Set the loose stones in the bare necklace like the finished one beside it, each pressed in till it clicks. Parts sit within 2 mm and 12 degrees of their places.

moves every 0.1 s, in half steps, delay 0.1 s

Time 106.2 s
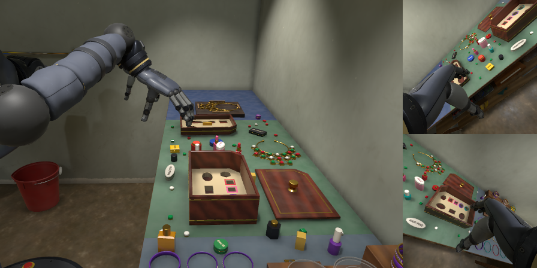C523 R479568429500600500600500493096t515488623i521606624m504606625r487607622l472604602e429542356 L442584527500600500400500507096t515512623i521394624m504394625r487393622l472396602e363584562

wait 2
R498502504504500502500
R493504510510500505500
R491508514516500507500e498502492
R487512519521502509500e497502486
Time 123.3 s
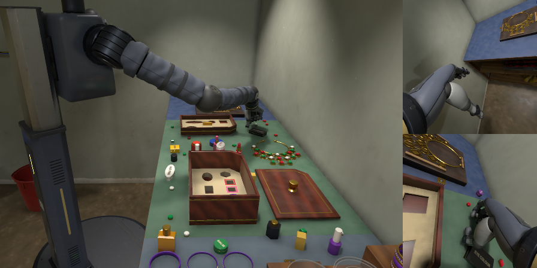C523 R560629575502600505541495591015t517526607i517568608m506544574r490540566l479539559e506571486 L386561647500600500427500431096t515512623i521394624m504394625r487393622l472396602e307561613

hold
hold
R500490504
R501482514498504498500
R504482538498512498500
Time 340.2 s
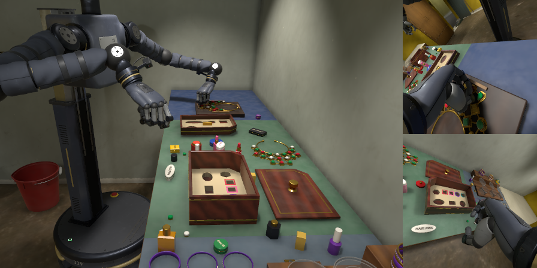C523 R469581441504600497585495448016t517525606i517568608m506544574r490540566l479539560e373546422 L502624635497600496554505584000t517460605i520450606m506456568r491460560l479460554e447565677

L500500500m500500497l500499498
Lm500500497
Lt502489494m500499498r500499499l500499499
Lt502490494l500499499
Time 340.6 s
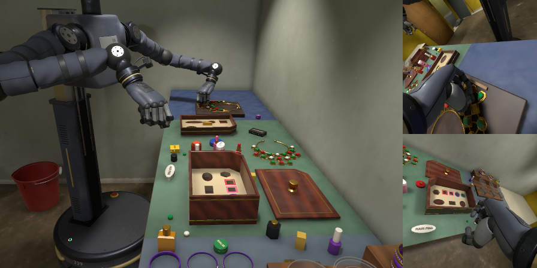C523 R469581441504600497585495448016t517525606i517568608m506544574r490540566l479539560e373546422 L502624635497600496554505584000t517460605i519450607m506456564r490459557l479460552e447565677

Lm500499499
Lt501494496i501504496m500500501r500499500l500500501
Lt499507501i499490501m500501505r500500503l501501503
Lt499521502i498478502m500501509r500501504l501503505
Lt497524503i497474502m500501509r500501508l500501504
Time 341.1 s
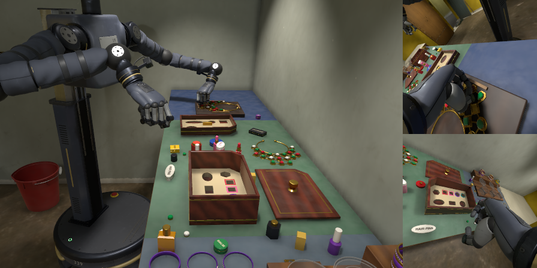C523 R469581441504600497585495448016t517525606i517568608m506544574r490540566l479539560e373546422 L502624635497600496554505584000t517460605i519448606m506456565r490458558l478459552e447565677

Lt499517501i498481500m500500506r500501506l500501503
Lt499508499
Li499498499r500500502l500500502
Lt501501499
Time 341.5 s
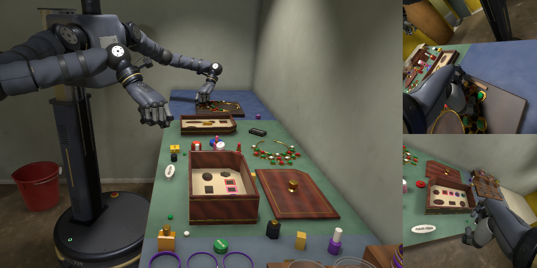C523 R469581441504600497585495448016t517525606i517568608m506544574r490540566l479539560e373546422 L502624635497600496554505584030t515484607i516422608m506457574r490460565l479461557e447565677

Li500501500l501500502
Lt500499500
Ll500500501e502490504
Le510474509
Le511464511
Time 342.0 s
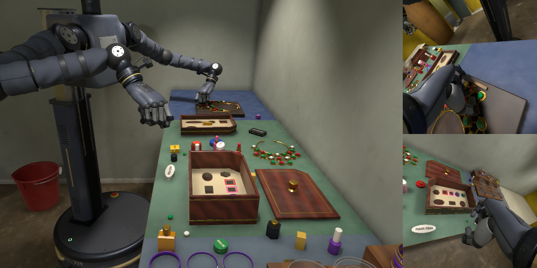C523 R469581441504600497585495448016t517525606i517568608m506544574r490540566l479539560e373546422 L502624635497600496554505584029t516484607i516422607m506456574r490460566l479461559e447565678

Le514464509
Lt501500500e512464509
Le512468507
Le512470505
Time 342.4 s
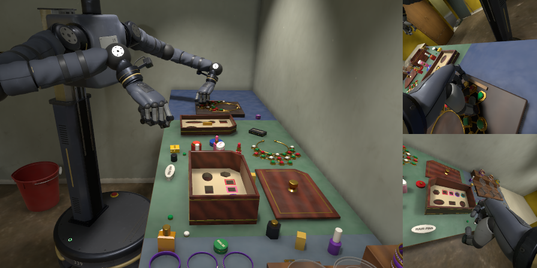C523 R469581441504600497585495448016t517525606i517568608m506544574r490540566l479539560e373546422 L502624635497600496554505584029t516483607i516422607m506456574r490460566l478461560e450557680

Le512472503
Le510472503
Le512476501
Le510480501
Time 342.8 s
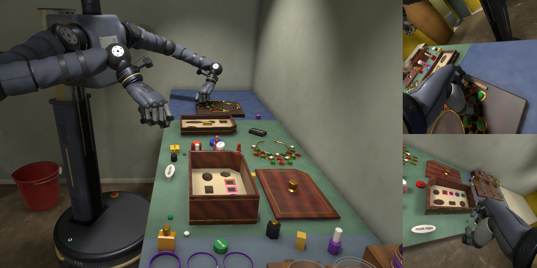C523 R469580441504600497585495448016t517525606i517568608m506544574r490540566l479539560e373546422 L502624634497600496554505584029t516483607i516422607m506456574r490460566l478461560e452551681

L500498500
L498490500e502484502
L496480498
L497468490500496500500
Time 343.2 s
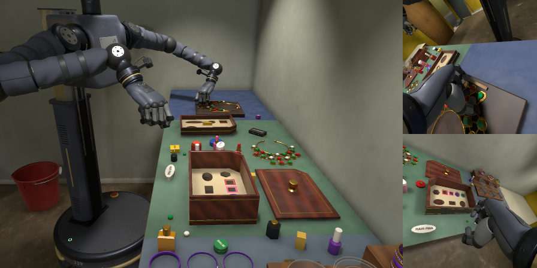C523 R469581441504600497585495448016t517525606i517568608m506544574r490540566l479539560e373546422 L502623635497600496554505584029t516483607i516422607m506456574r490460566l478461560e453547681

L494462472500486500500
L491462441500472500500
L487468409500458500500
L485476387500446500500
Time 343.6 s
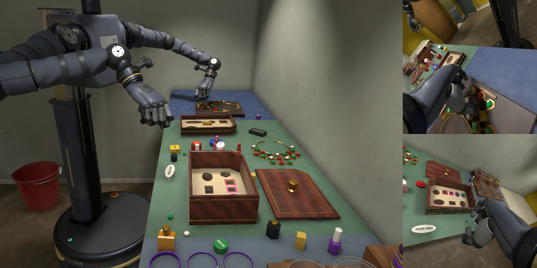C523 R469581441504600497585495448016t517525606i517568608m506544574r490540566l479539560e373546422 L501616628498600496545505589029t516483607i516422607m506456574r490460566l478461560e451544683

L481482379500442500500
L481490379500442500500
L483494381498444500500
L484496391498448500500
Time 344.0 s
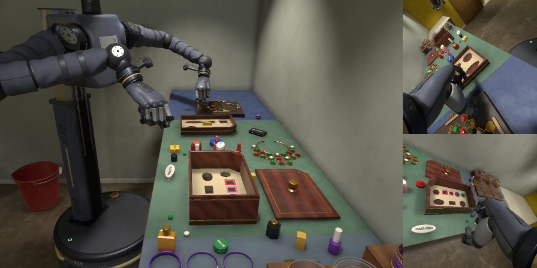C523 R469581441504600497585495448016t517525606i517568608m506544574r490540566l479539560e373546422 L498612604499600496507504600029t516483607i516422607m506456574r490460566l478461560e450543683

L486496401498452500500
L486498405498454498500e542526466
L486500405500456498500
L488500403500454500500
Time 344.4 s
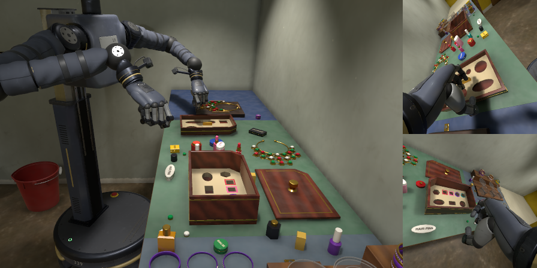C523 R469581441504600497585495448016t517525606i517568608m506544574r490540566l479539560e373546422 L495612582501600496471504596029t516483607i516422607m506456574r490460566l478461560e457548678

L486502397500450500500
L485502383500444498500
L485504373498438498500
L486506369498436498500
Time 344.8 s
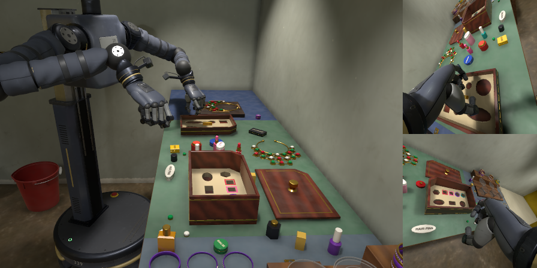C523 R469580441504600497585495448016t517525606i517568608m506544574r490540566l479539560e373546422 L491612560502600497440504580029t516483607i516422607m506456574r490460566l478461560e469564661

L484508371500436498500e531586314
L482510371502438500500e514566304
L482514371502438500500e492550303
L479520373502438500500e471534308
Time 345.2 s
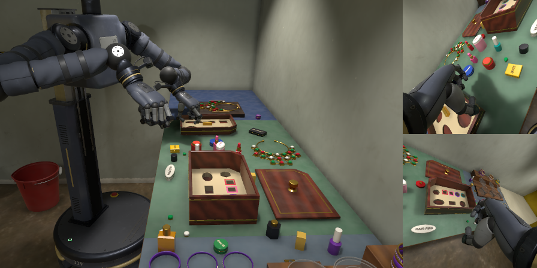C523 R469581441504600497585495448016t517525606i517568608m506544574r490540566l479539560e373546422 L488613532504600497411505545029t516483607i516422607m506456574r490460566l478461560e476583624

L481530379502442498500e458516323
L483540387502446498500e463490346
L487550413500458498500e479472385
L493554449500474498500e494470434
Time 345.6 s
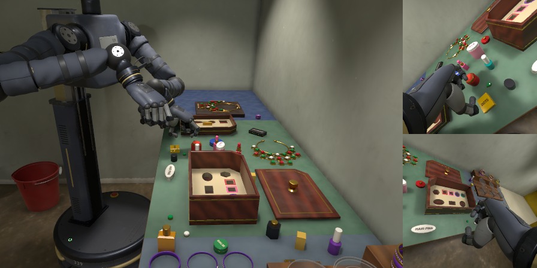C523 R469581441504600497585495448016t517525606i517568608m506544574r490540566l479539560e373546422 L484619506505600500400505504029t516483607i516422607m506456574r490460566l478461560e469586586

L499548480500488500500e502480472
L500530496e506488492
L500514500e508490498
Le510490501
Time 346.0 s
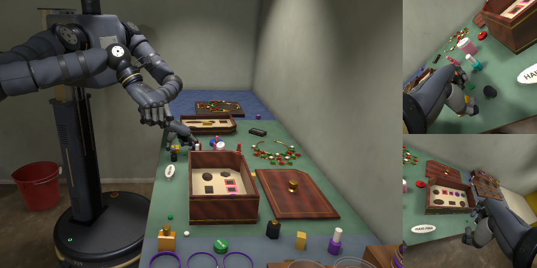C523 R469581441504600497585495448016t517525606i517568608m506544574r490540566l479539560e373546422 L483628499505600501401505491029t516483607i516422607m506456574r490460566l478461560e468581576

L502502500
hold
L500500502
hold
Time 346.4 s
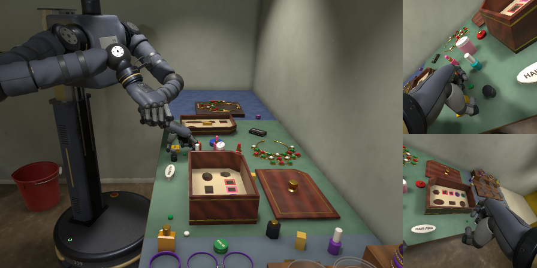C523 R469581441504600497585495448016t517525606i517568608m506544574r490540566l479539560e373546422 L484629499505600501400505492029t516483607i516422607m506456574r490460566l478461560e469580576

hold
hold
L500510502
L502520502
L502518502
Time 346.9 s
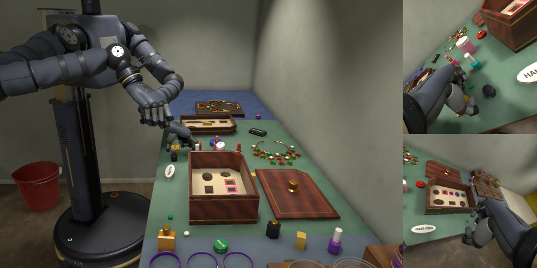C523 R469581441504600497585495448016t517525606i517568608m506544574r490540566l479539560e373546422 L484630499505600501400505492029t516483607i516422607m506456574r490460566l478461560e469580577

L500510502
hold
L500506502500498500500t500501500
hold
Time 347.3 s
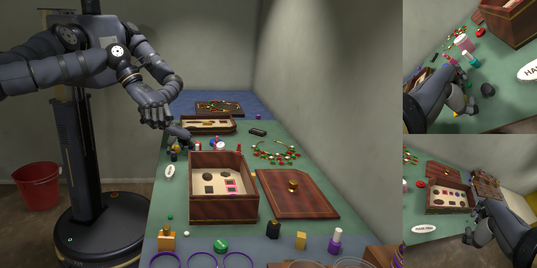C523 R469581441504600497585495448016t517525606i517568608m506544574r490540566l479539560e373546422 L484632499505600500400505492029t516483607i516422607m506456574r490460566l478461560e469581577

hold
L502508500t500495500i500505500
hold
L502510502t501495500i500505500
Li501505500
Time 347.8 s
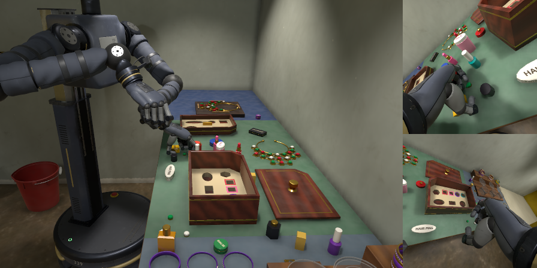C523 R469580441504600497585495448016t517525606i517568608m506544574r490540566l479539560e373546422 L483632499505600500401505491025t515481606i516426607m506456574r490460566l478461560e468581577

Li501505500
Lt501498500i500505500
L504508502500500498500t500502501i500505501
Li500505500
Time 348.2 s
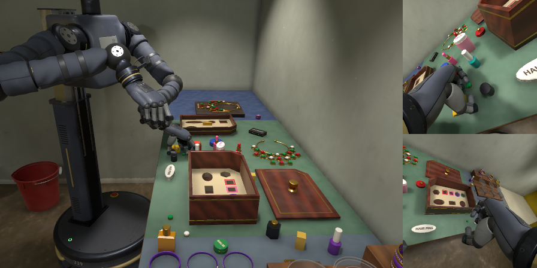C523 R469581441504600497585495448016t517525606i517568608m506544574r490540566l479539560e373546422 L483632499505600500401505491020t516479605i517432607m506456574r490460566l478461560e468582577

Lt501502501i501505500
Li501505500
Li501505500
Li500505500
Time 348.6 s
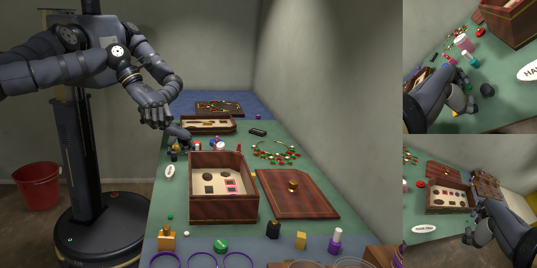C523 R469581441504600497585495448016t517525606i517568608m506544574r490540566l479539560e373546422 L484632499505600500401505491018t516480606i518438608m506456574r490460566l478461560e468581577

Li500505500
Li500505500
Li501505500
hold
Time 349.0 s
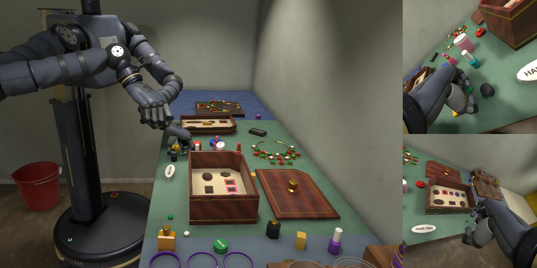C523 R469580441504600497585495448016t517525606i517568608m506544574r490540566l479539560e373546422 L484632499505600500401505491015t516480606i519444608m506456574r490460566l478461560e468582577

Lt501497500i501502498r500500499l501500499
Lt501494499i501504497m500500497r500500497l501500497
hold
Lt501496500i500503499m500500497r500500497l501500497
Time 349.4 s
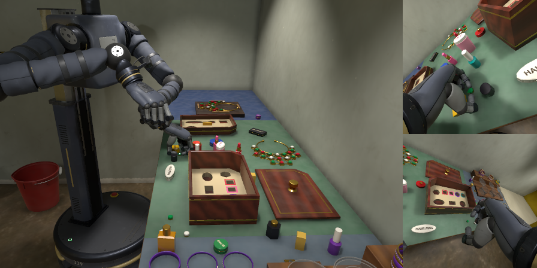C523 R469580441504600497585495448016t517525606i517568608m506544574r490540566l479539560e373546422 L483632499505600500401505491010t516477605i520448606m506456573r490460565l479461558e468582577

Lt501497501i500503500m500500497r500500497l501500497
Lm500500497r500500497
Li501504498m500500497r500500497l500500498
Lt500498500i501505498m500500497r500500497l500500498
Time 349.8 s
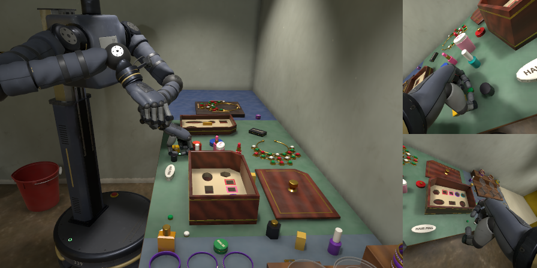C523 R469580441504600497585495448016t517525606i517568608m506544574r490540566l479539560e373546422 L483632499505600500401505491006t517473605i519449607m507456569r491460561l480461555e468582577

Li501505497m500500497l500499498
Lm500500497r499499498
hold
Lm500499498r500499498l500499499
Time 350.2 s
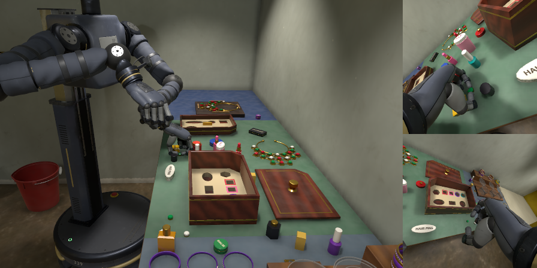C523 R469580441504600497585495448016t517525606i517568608m506544574r490540566l479539560e373546422 L483632499505600500401505491005t517473606i520449607m507456565r490460558l479460552e468582577

hold
L502506502
L502496502r499498499l500499499
L502484502e508488500
L502468502t500499499l500499500
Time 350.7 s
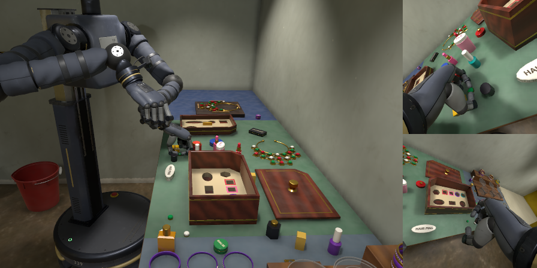C523 R469581441504600497585495448016t517525606i517568608m506544574r490540566l479539560e373546422 L483632499505600500401505491006t517473606i520449607m507455563r490459556l479459551e468582577

L500454500t500501499i500503498m500500501r500500501l500500501
L500444500m500500502r500501502l501501502e524464493
L500438504i499502499m500501503r500501503l501501503e530458498
L504444526500508500500m500501503e531478526
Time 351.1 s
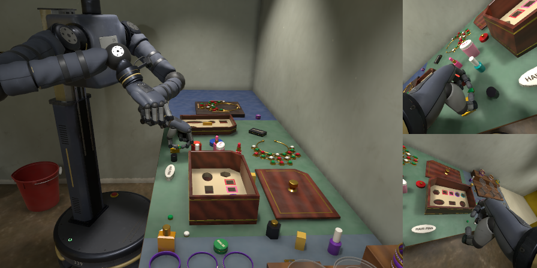C523 R469581441504600497585495448016t517525606i517568608m506544574r490540566l479539560e373546422 L484623499505600500401505491007t517474606i520450607m507455564r490458557l478459552e472577576

L509454553500516500500
L515466587500526500500t500498500i500502499m500500502r500500501l500501501
L517476611502532502500i500503499m500500501
L521484623502536502500t500497499e539482651
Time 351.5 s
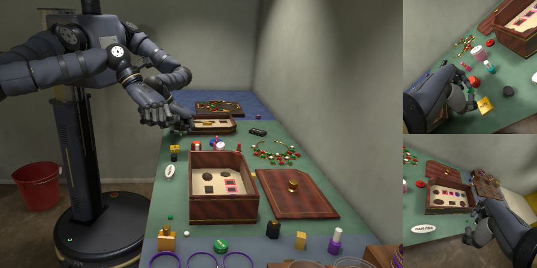C523 R469581441504600497585495448016t517525606i517568608m506544574r490540566l479539560e373546422 L485613509506600499400506502006t517474606i519450607m507456567r490458560l479459554e480573588

L521490623500536500500i501504498m500499499r500500499l501499499e527472660
L519494621500536500500t500497498i501505497m500499498r500499498e510466665
L517496621500536500500m500500497l500499498e492460668
L519498623500536502500m500500497r500499498e472450671
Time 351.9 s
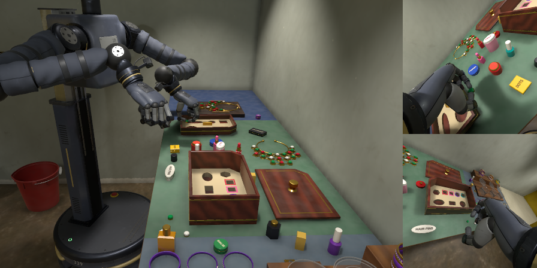C523 R469581441504600497585495448016t517525606i517568608m506544574r490540566l479539560e373546422 L490610535505600498404506528006t517473607i519450608m507456566r490458559l479459554e485568622

L521500625500536502500t500499499i501503498m500500499r500500499e452440669
L521502625500536500500t500500499m500500502r500500501l501500501
L519504623500536500500r500501502l501501502
L519506623500536502500t500499499m500500502
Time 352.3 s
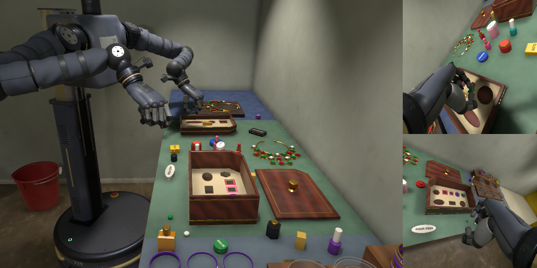C523 R469581441504600497585495448016t517525606i517568608m506544574r490540566l479539560e373546422 L494610562505600497415506553006t517473607i520450608m507456565r490458558l478459553e476556657

L519508621500536502500t500498499i500503498
L519510617500534500500i500504498
L520510609500534500500t500497499m500500499r500499499l500499499
L518510599500530500500i501505497m500500498r500499498l500499498
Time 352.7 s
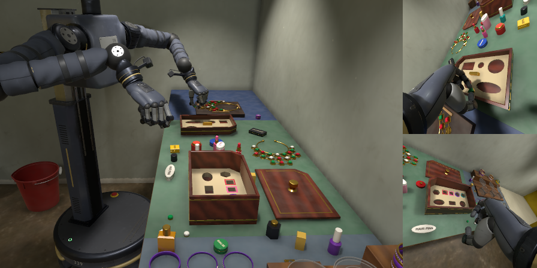C523 R469581441504600497585495448016t517525606i517568608m506544574r490540566l479539560e373546422 L497612587503600496432505573006t517474606i519450607m507456567r490459560l479460554e455542681

L517510589500528500500t500497498m500500497r500499497
L513512585500526500500m500499498l500499498
L513516583500526500500i501505497
L513520583500526500500t500498498i501504497
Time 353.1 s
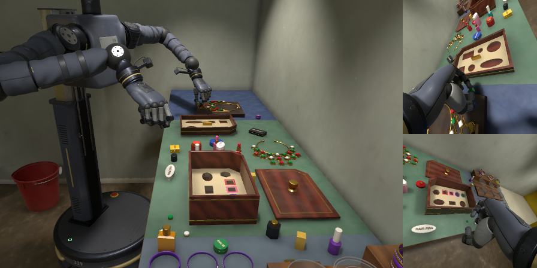C523 R469581441504600497585495448016t517525606i517568608m506544574r490540566l479539560e373546422 L501614607502600496448505585006t517473607i519450608m507455564r490458557l478459552e443535687

L511522577500526500500t500500499i501503498m500500501r500500501l500501501
L510526565498522500500t499500499m500501502r500501502l501501502
L507526547498516500500m500501503l501501502
L502520526500510500500r500501502l501501502
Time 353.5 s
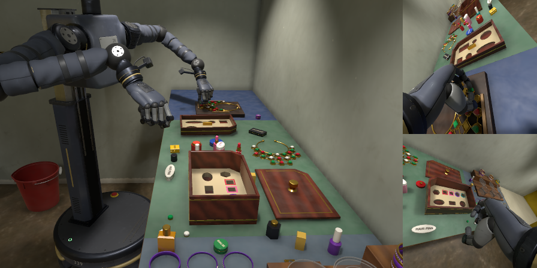C523 R469581441504600497585495448016t517525606i517568608m506544574r490540566l479539560e373546422 L503619624502600495463505593006t516474606i520450607m507455565r490458558l478459552e440534689

L499512510
hold
hold
hold
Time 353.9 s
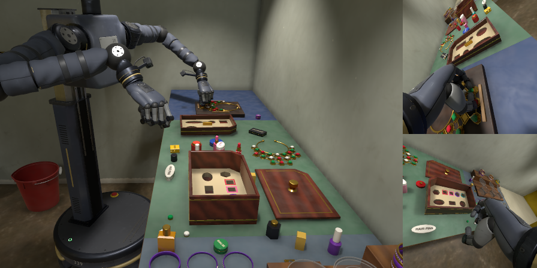C523 R469581441504600497585495448016t517525606i517568608m506544574r490540566l479539560e373546422 L503622627501600495467505594006t516474606i520450607m507456567r490459560l479460554e440534689

L500504492500518500500
L501510486500534500500
L503512488500526500500
L502512496t501499499m500500501r500500501
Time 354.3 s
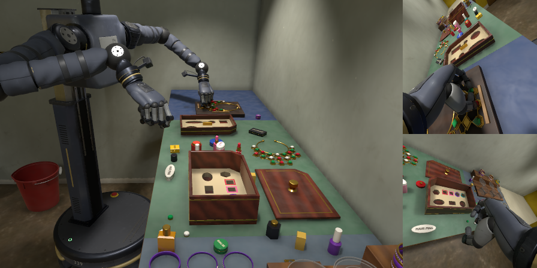C523 R469581441504600497585495448016t517525606i517568608m506544574r490540566l479539560e373546422 L504624625501600495482505598006t516474606i520450607m507456567r490459560l479460554e443536687

hold
hold
L498504502500500500500
Lt501498499i500504498m500500499r499500499
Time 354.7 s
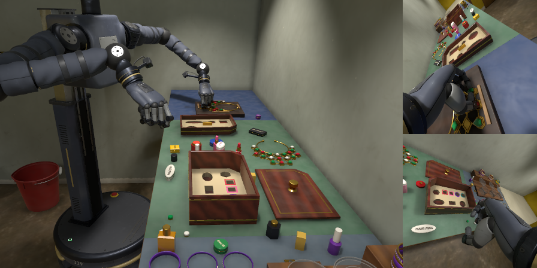C523 R469581441504600497585495448016t517525606i517568608m506544574r490540566l479539560e373546422 L504624625501600495483505598006t516474606i520450607m507456568r490459561l479460554e445537687

Li500503498
L498502502t500499500i500501500m499500500r500500499
Lt500501500i500499500m500500501r501500501
L498502502t500503500i500498500
